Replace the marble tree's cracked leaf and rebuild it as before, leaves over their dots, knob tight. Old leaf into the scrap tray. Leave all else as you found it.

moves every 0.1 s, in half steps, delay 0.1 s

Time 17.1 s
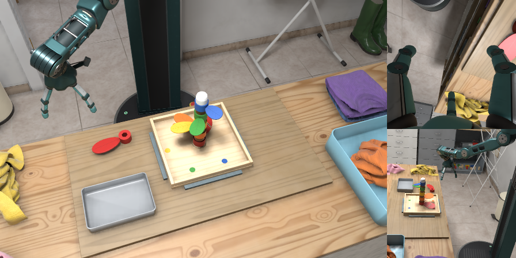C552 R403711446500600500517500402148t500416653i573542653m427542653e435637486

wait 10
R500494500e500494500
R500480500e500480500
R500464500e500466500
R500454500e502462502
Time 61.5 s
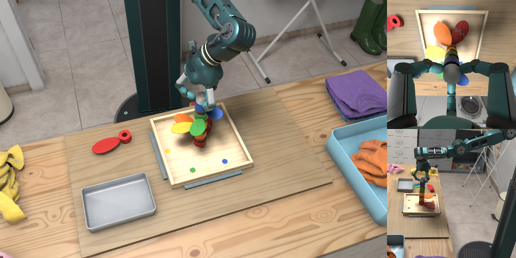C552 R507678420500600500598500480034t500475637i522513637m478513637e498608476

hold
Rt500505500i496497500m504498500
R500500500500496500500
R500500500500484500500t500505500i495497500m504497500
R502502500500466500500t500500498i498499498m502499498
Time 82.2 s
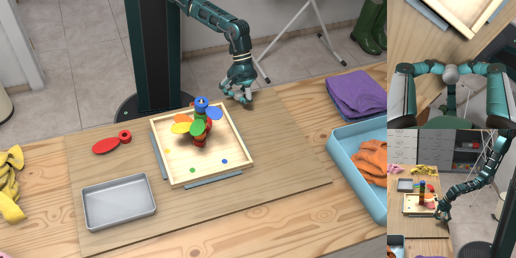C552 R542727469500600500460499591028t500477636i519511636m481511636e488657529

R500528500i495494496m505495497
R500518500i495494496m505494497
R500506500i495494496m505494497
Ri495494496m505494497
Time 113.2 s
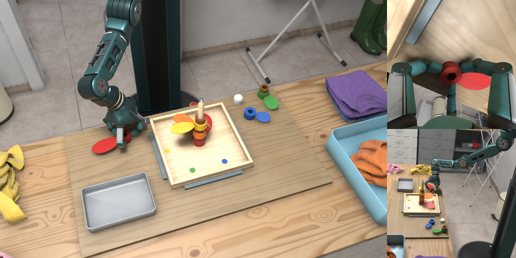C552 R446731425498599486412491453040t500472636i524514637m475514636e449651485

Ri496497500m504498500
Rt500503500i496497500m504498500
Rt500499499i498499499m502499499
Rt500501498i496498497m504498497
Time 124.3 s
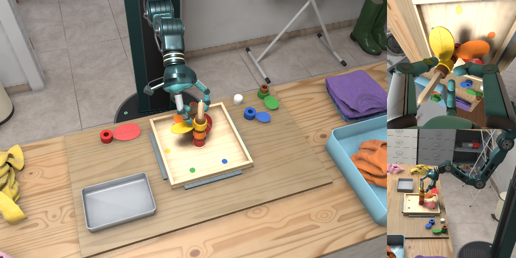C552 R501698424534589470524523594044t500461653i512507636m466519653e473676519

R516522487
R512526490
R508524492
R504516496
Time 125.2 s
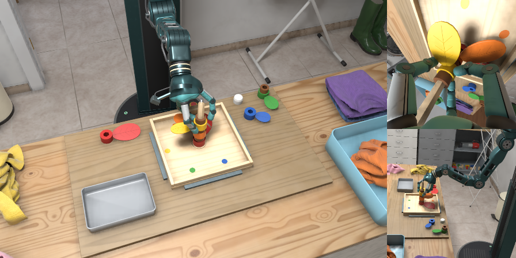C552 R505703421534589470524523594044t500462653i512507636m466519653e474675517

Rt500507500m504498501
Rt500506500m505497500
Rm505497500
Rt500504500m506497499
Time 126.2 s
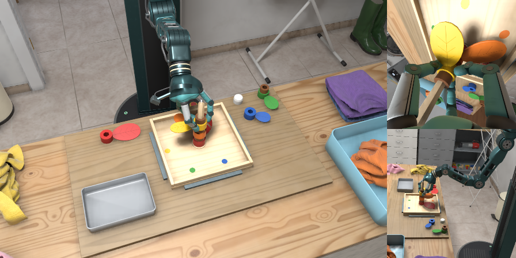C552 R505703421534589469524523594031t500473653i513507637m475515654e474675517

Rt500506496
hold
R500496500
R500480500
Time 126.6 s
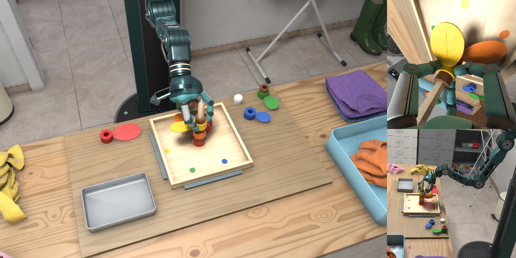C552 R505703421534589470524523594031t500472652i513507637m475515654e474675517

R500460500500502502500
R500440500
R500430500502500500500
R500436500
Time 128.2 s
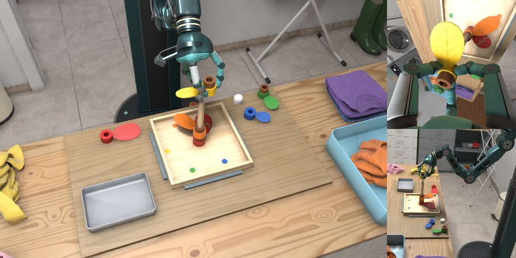C552 R511667422532591474520520596031t500473651i514508637m475515654e481664499

R598520513500484500500
R596540513500484500500
R590552513500486500500
R582562513500488500500
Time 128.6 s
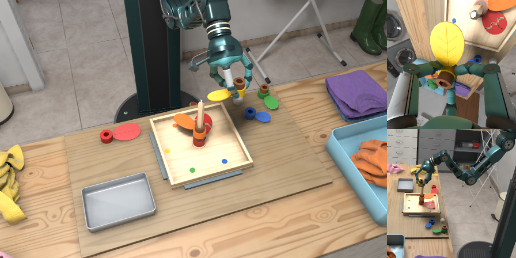C552 R532672425535591478509520598031t500473651i514508638m475515654e489663501

R578568511498488500500
R574574510498490498500
R570576510500492498500
R566580510500492500500
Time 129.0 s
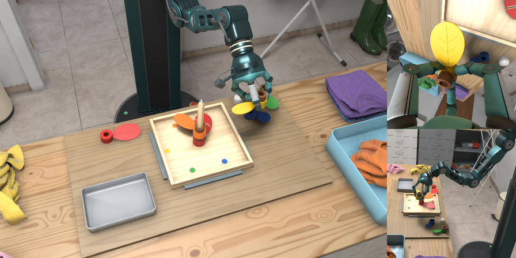C552 R549688427536591481501520598031t500473651i514508638m475515654e494665505

R562584508498492500500
R556588508498492498500
R552586508500494498500
R544582505500496500500
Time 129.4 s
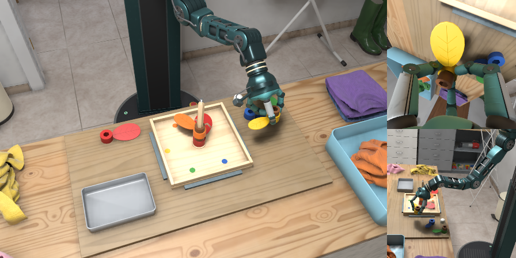C552 R562707429537591483495520598031t500473651i514508638m475515654e498664508

R538576503498496500500
R524560503
R512540502500498498500
R504518500
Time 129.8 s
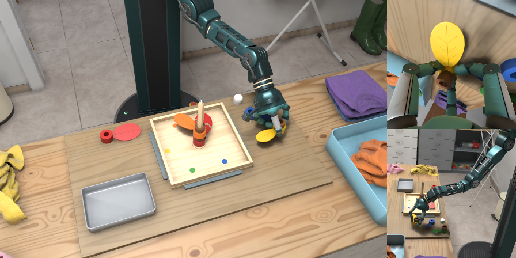C552 R570722430538591484492520598031t500473651i514508638m475515654e503661506

hold
R498500500
hold
hold
hold
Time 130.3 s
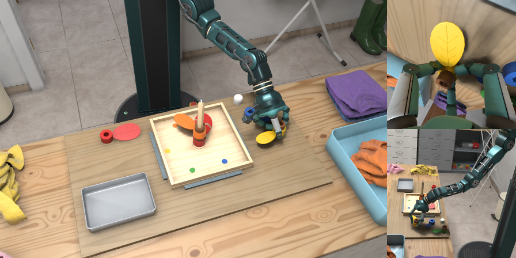C552 R570723430538591484492520598031t500473651i514508638m475515654e504660505

R500508498504498502500
R502516496508496504500
R502518494508496504500
R502520496506498502500
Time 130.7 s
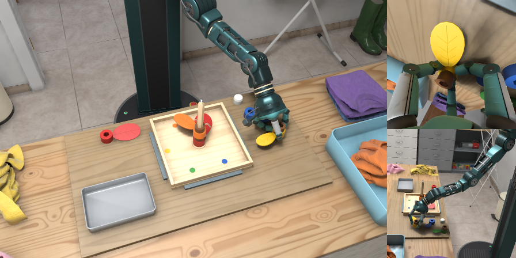C552 R570725430537592488490517598031t500473651i514508638m475515654e505657503

R502518498
R500514500
R498508502
R500502500
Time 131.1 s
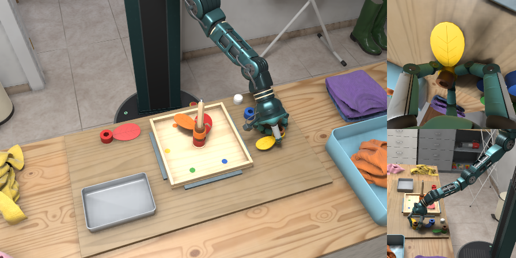C552 R570729430536593490489515598031t500473651i514508637m475515654e508653499

hold
hold
Rt500493500i499500500m495503500
Rt500494500m496503500
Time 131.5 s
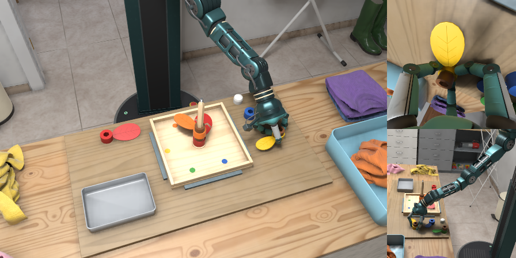C552 R570729429536593490489515598031t500473651i514508637m475515654e508652499

Rt500495499
Rt500493500m495503500
Rt500494501
Ri501500500m497502499
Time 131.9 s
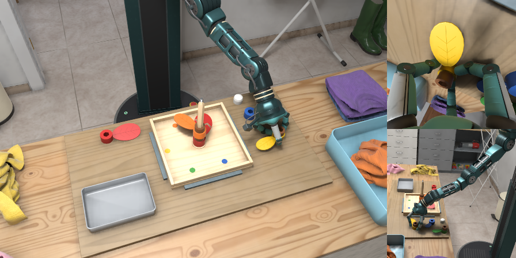C552 R570729429536593490489515598041t500465651i513508637m469518654e508652499

hold
hold
Rt500500501
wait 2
R496484502t500499500
R492466502
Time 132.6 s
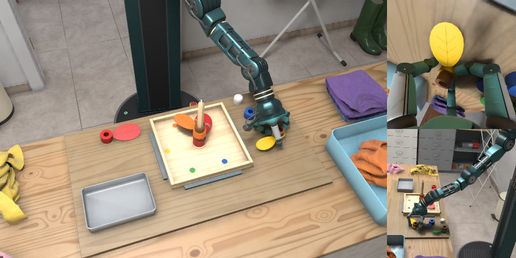C552 R570729429536593490489515598045t500462653i514508638m467519653e508653499

R492454504500502500500
R492452504500504500500
R480460505500512500500
R464472507500522500500
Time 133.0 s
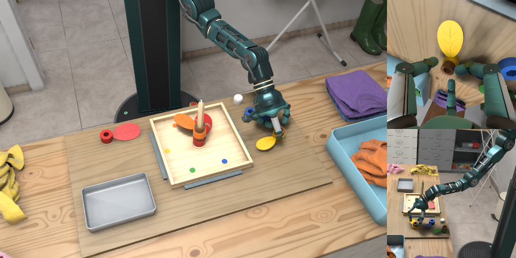C552 R568719430536593489492515599045t500461652i514508638m467519653e504659504

R452478510498532498500
R446480510496536498500
R444484512498536498500
R446484510498536498500
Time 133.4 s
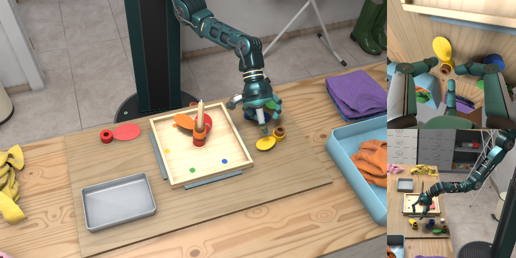C552 R557714432534592479515517597045t500461652i514508638m467519653e498666511

R448486508498536500500
R448488508496536500500
R448490510496536500500
R448490508498536500500
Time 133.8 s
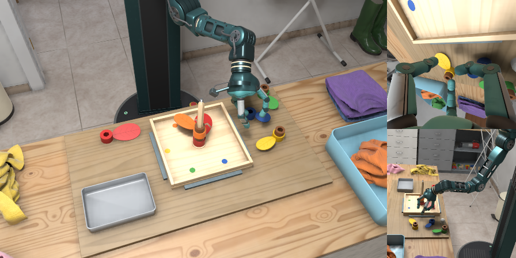C552 R545711434528591468542518589045t500461652i514508638m467519653e494671517

R448490508498536500500
R448492506498536502500
R450494506498536502500
R450492506498536502500
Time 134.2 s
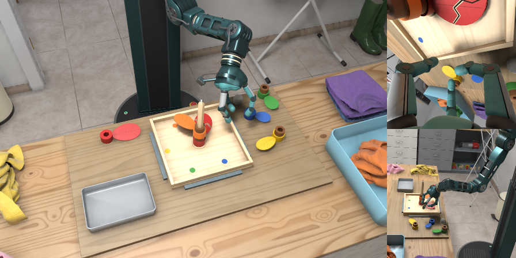C552 R533709435518590460564520574045t500461652i514508638m467519653e492673520

R450492506498536502500
R450494504498536502500
R450496502498536502500
R452496500498534502500
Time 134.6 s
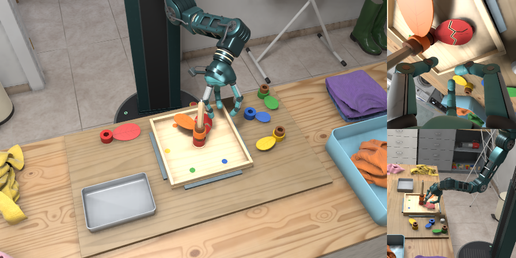C552 R522708436506589455582522554045t500461652i514508638m467519653e491673521

R452496496498534502500
R456498495498534502500
R466500491498526502500
R476500487498518502500
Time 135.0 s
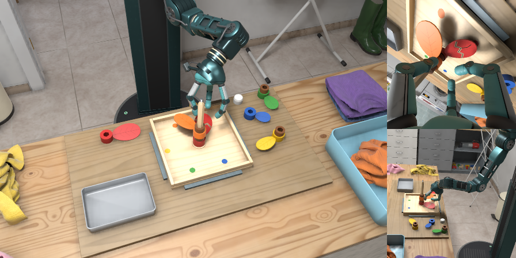C552 R512707436493588454592523531045t500461652i514508638m467519653e491673519

R488500492
R496500498500502500500
R500500500
hold
hold
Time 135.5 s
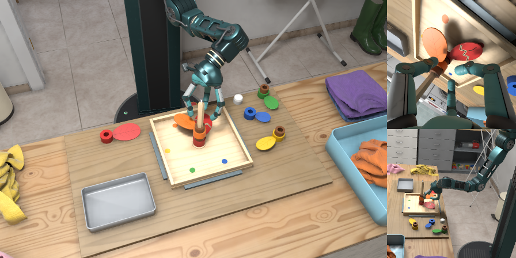C552 R509707434490588454594524526045t500461652i514508638m467519653e491672517

R497502480
R491504460
R491504456
R493506464502502500500
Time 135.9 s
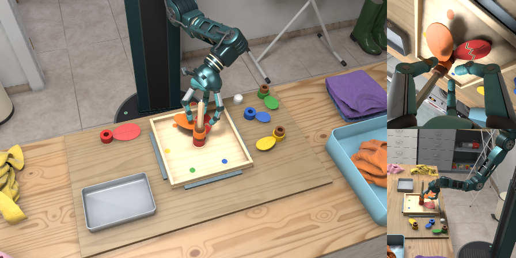C552 R508708429490588454594524526045t500461652i514508638m467519653e492670514

R495512472
R497520478
R497526484
R496524488
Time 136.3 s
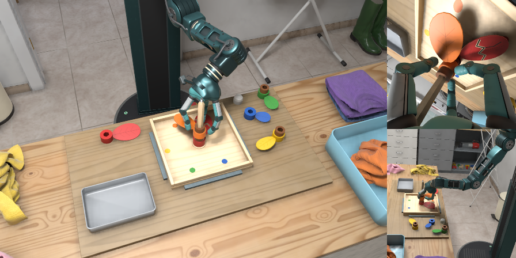C552 R507711423490589455594524525045t500461652i514508638m467519653e493667509

R498514494
hold
hold
hold
hold
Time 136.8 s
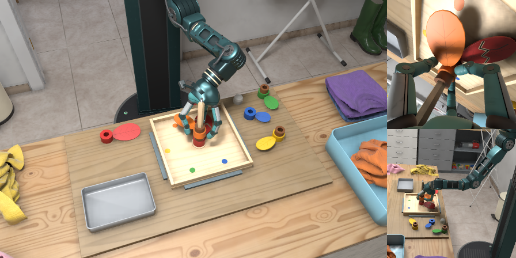C552 R507714422490588454594524525045t500461652i514508638m467519653e493667508

Rt500507501m504498501
hold
Rt500507500m504498501
Rt500507499m505497500
Rm506497499
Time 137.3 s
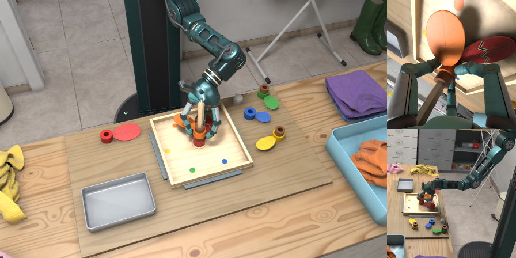C552 R507714422490588454594524525038t500468653i514508638m470517654e493667508

Rm506497499
Rm506497499
Rt500502500m506497499
Rt500503500
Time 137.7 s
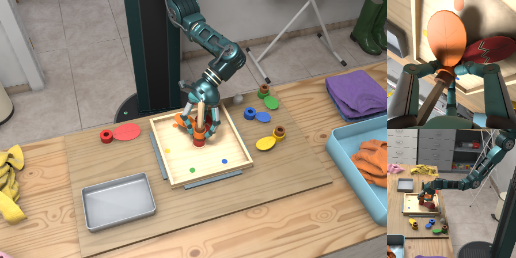C552 R507714422490588454594524525032t500472653i514508638m475514654e493667508

Rt500504499
hold
Rt500505498
R500498500
R500480500
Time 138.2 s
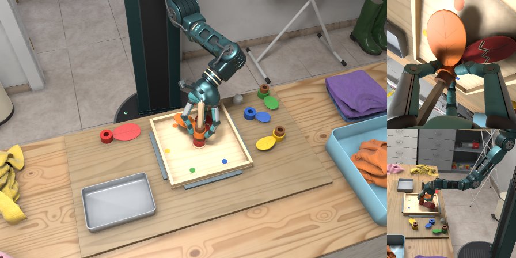C552 R507714422490588454594524525031t500473653i514508638m476514654e493667508

R500458500502500498500
R500440500
R500428500
R500422500
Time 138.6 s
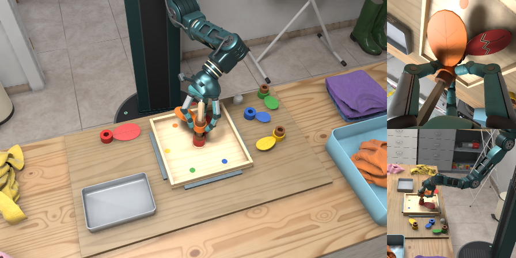C552 R507704422491589455594522525031t500473653i514508638m475514654e493666507

R500424500
R500432500
R500442500502500500500
R500454500
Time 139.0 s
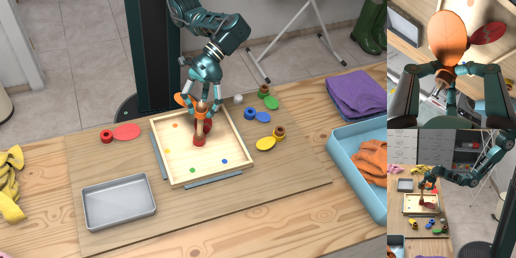C552 R507689422491589455594522526031t500473653i514508638m475514654e495664505

R500464500504500500500t500499500
R500468498504500500500
R500466498504500500500
R498460500t500501500
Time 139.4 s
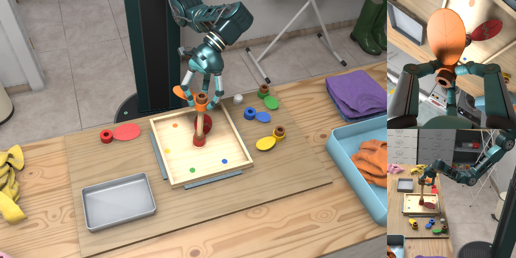C552 R507681421491590458594521526032t500471653i514508638m476514654e497661501

R498452500t500503499
R496454498t500505499
R490460496500498500500
R472480489500492500500
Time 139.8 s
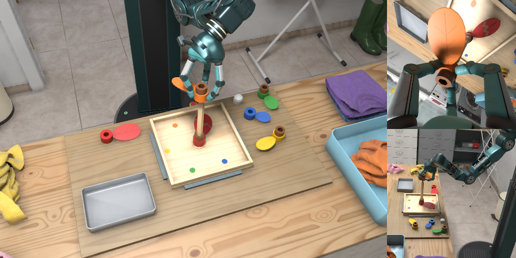C552 R506671421491591458594521527031t500472653i515508638m477513654e498658498

R453502480500484500500t500501500
R433526472500478500500t500501499
R421544465500476500500t500502499
R417558465500476500500t500503498
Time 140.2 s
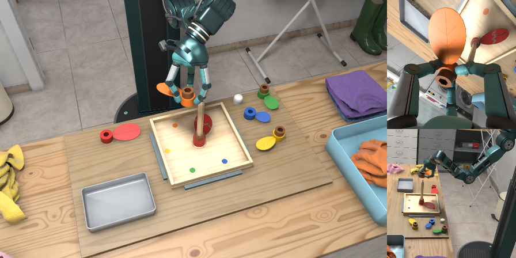C552 R495673416497591458590521539031t500471653i515509638m477513654e492660497

R421568467500474500500t500505498
R427574470500474500500
R429576470498476500500
R431580472498478500500
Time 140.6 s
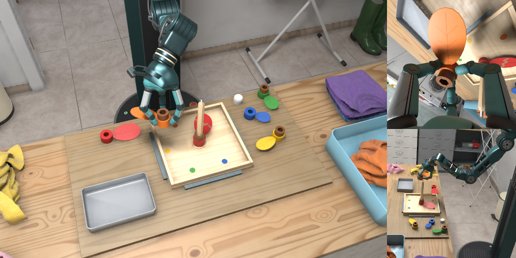C552 R479688409505591459581521555031t500472652i515509638m477513654e479666501

R435584474498478500500
R439586474498480500500
R443588476500480500500
R451586478500482502500
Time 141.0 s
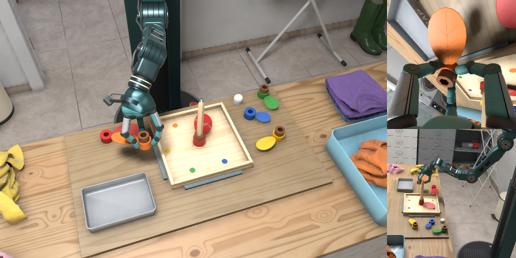C552 R465706403512591460571521567031t500472652i515509638m477513654e469669503

R459578481498486502500
R472560487498490500500
R486542496
R496522498500498500500
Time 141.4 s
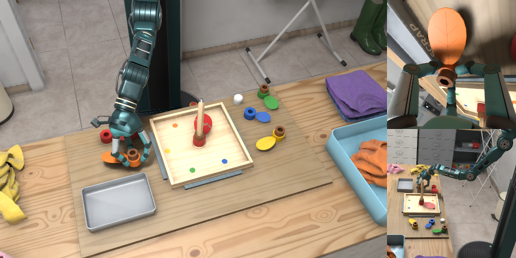C552 R457721400515591461564521574031t500472652i515509638m477513654e464667501

hold
hold
hold
hold
R500506500506502502500
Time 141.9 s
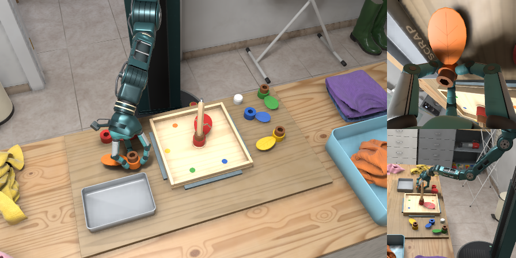C552 R457723400515591461564521574031t500472652i515509638m477513654e463667501

R502512498512502504500
R502514496512502506500
R502516496510502504500
R502518500508502502500
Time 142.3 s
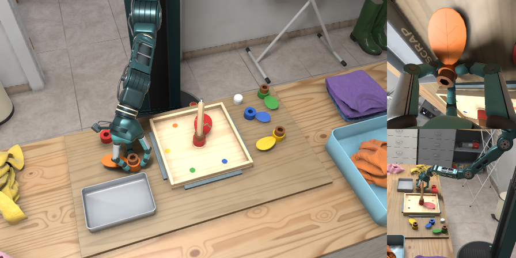C552 R457726399512594467564518574031t500472652i515509638m477513654e464664497

R500518500
R500512502
hold
hold
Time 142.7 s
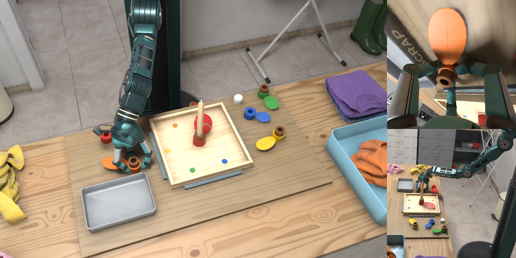C552 R457729399511595470565516574031t500472652i515509638m477513654e465662494

hold
Rt500494500i499500500m496502500
Rt500495499m497502499
Rt500495499m497502499
Rt500494500m495503500
Rt500497501
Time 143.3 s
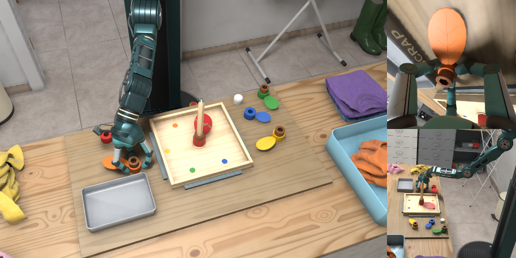C552 R457729399511595470565516574036t500467651i515508638m474515653e465663494

Ri501500500
hold
hold
hold
R498482502t500499500m499501500
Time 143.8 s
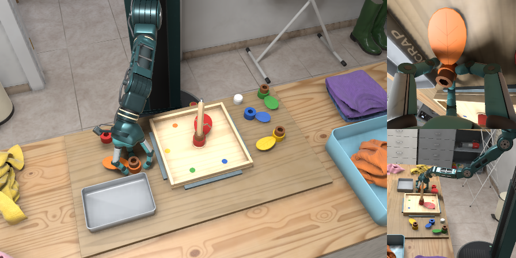C552 R457729399511595470565516574042t500464652i515509638m470517653e465663494

R498462506m498501499
R502454508498498500500
R510454512498496500500
R529460527496490498500
